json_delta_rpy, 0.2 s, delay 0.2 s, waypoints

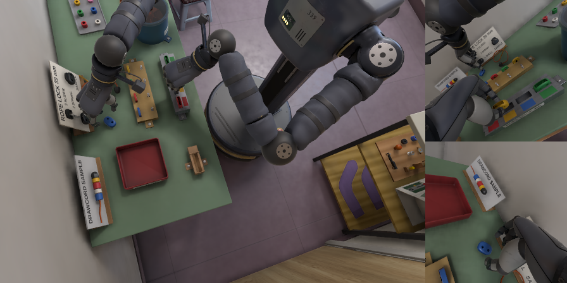R 720 -92 49, -2 1 -100, 95 32 -2, 31, tips 15 15 124, 15 79 126, 6 43 74, -10 41 66, -21 39 59. L 487 -76 70, 3 -3 -100, -95 31 -4, 2, tips 15 -34 124, 16 -58 125, 7 -45 63, -10 -42 56, -22 -41 51. Base. Camera 708 272 812, -28 -16 -95, -82 55 15

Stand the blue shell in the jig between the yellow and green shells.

{"right": {"position": {"x": 1.4, "y": 0.3, "z": -10.2}, "rotation": {"roll": 0.0, "pitch": -0.4, "yaw": -0.2}, "grip": 0.33, "thumb": {"thumb_x": 0.0, "thumb_y": 0.1, "thumb_z": 0.0}, "index": {"index_x": 0.1, "index_y": 0.8, "index_z": 0.0}, "middle": {"middle_x": 0.0, "middle_y": 0.0, "middle_z": 0.1}, "little": {"little_x": 0.3, "little_y": -0.1, "little_z": 0.0}}, "left": {"position": {"x": -0.5, "y": -0.9, "z": -9.2}, "rotation": {"roll": 1.8, "pitch": 0.8, "yaw": 1.5}, "grip": 0.00, "thumb": {"thumb_x": 1.0, "thumb_y": -11.5, "thumb_z": -3.8}, "index": {"index_x": 1.6, "index_y": 10.8, "index_z": -3.9}, "middle": {"middle_x": 0.0, "middle_y": 0.0, "middle_z": -0.1}, "ring": {"ring_x": 0.4, "ring_y": 1.3, "ring_z": 1.3}, "little": {"little_x": 0.4, "little_y": 0.0, "little_z": -0.1}}}
